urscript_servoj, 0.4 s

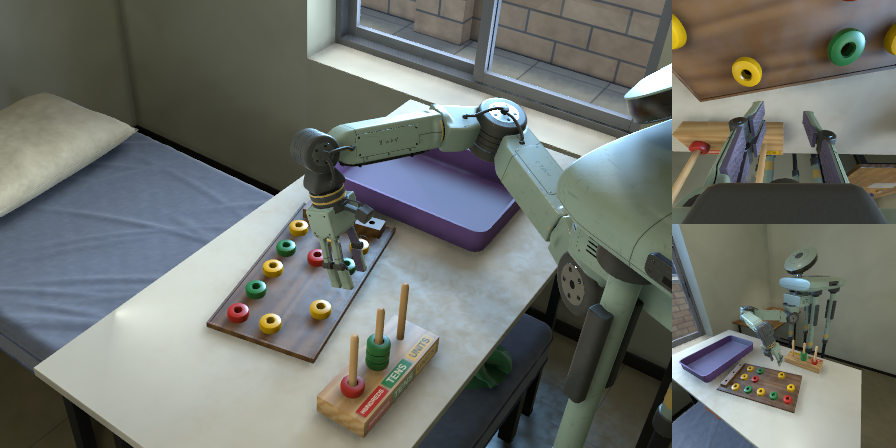R joints 15 102 -85 99 -59 102 -116, 564 266 91, -32 -13 -94, 40 -92 -1, 49. Torso joints 578. Base. Camera -376 884 1065, 67 -42 -61, -51 -86 2
servoj([0.2585, 1.7817, -1.4827, 1.7216, -1.0318, 1.7846, -2.0322])
rq_move(151)
set_torso([0.578])
set_base([0.000, 0.000, 0.0000])

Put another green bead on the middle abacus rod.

servoj([0.2933, 1.8034, -1.5918, 1.5490, -1.0761, 1.7857, -2.2762])
set_base([0.000, 0.000, -0.0001])
